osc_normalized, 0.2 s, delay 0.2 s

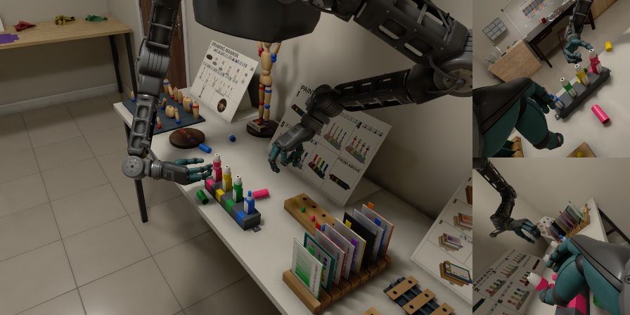R 92 -88 917, -98 16 -9, 16 99 4, 41, tips 15 19 124, 24 74 125, 6 75 125, -10 40 64. L -31 147 980, 0 0 -100, -94 35 0, 46, tips 14 -16 124, 24 -77 126, 7 -77 125, -10 -40 66. Base. Camera 683 705 1585, -57 -62 -54, -74 67 1

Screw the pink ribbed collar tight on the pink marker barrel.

[-0.114, -0.168, 0.040, -0.056, -0.319, -0.032, 0.15, 0.000, 0.000, 0.000, 0.000, 0.000, 0.000, 0.000, 0.000, 0.000, 0.000, 0.000, 0.000, 0.107, -0.306, 0.022, 0.000, 0.003, 0.221, 0.04, 0.000, 0.000, 0.000, 0.000, 0.000, 0.000, 0.000, 0.000, 0.000, 0.000, 0.000, 0.000, 0.000, 0.000, 0.000]
